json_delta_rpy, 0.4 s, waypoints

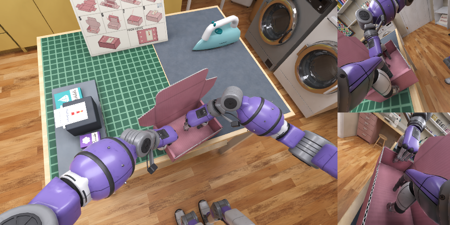R 430 10 17, 1 0 -100, 11 99 0, 22, tips 15 21 124, 15 73 125, 6 43 73, -10 41 65. L 388 146 46, 0 0 -100, -28 96 0, 1, tips 16 -33 123, 17 -52 123, 7 -45 61, -10 -43 56. Base. Camera 222 236 719, 40 -19 -90, -32 -95 6

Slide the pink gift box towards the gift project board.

{"right": {"position": {"x": -1.3, "y": -1.5, "z": -7.8}, "rotation": {"roll": -0.2, "pitch": 0.5, "yaw": 0.1}, "grip": 0.28, "thumb": {"thumb_x": 0.3, "thumb_y": -2.9, "thumb_z": 0.3}, "index": {"index_x": 0.1, "index_y": 2.5, "index_z": 0.5}, "middle": {"middle_x": 0.0, "middle_y": 0.1, "middle_z": 0.2}, "ring": {"ring_x": 0.0, "ring_y": 0.0, "ring_z": 0.1}}, "left": {"position": {"x": 1.2, "y": -1.8, "z": -13.0}, "rotation": {"roll": 0.1, "pitch": 0.3, "yaw": -0.1}, "grip": 0.00, "thumb": {"thumb_x": 1.0, "thumb_y": -15.4, "thumb_z": -5.0}, "index": {"index_x": 1.9, "index_y": 8.7, "index_z": -3.9}, "middle": {"middle_x": -0.1, "middle_y": 0.1, "middle_z": 1.0}, "ring": {"ring_x": 0.0, "ring_y": -0.1, "ring_z": 0.5}}, "base": {"forward": 0.1, "left": 0.0, "turn_left": 0.0}}
